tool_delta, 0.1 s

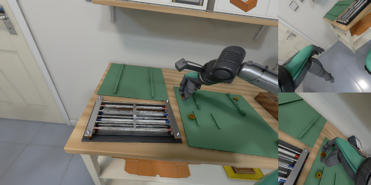R 217 294 365, 1 100 1, 7 -1 100, 17, tips 15 31 124, 23 63 125, 6 64 125, -10 43 55, -22 42 51. L -429 176 -61, -1 100 -1, -15 -1 -99, 96, tips 15 12 123, 21 -106 124, 4 -106 125, -13 -107 122, -28 -104 102. Base. Head -22 25. Camera 1187, 6 63 77, 99 -10 0

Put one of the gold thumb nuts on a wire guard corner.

R545494500500501500485t501511497i499494498m501494498r500500500l500500500 L500500500 B500500500 E501500
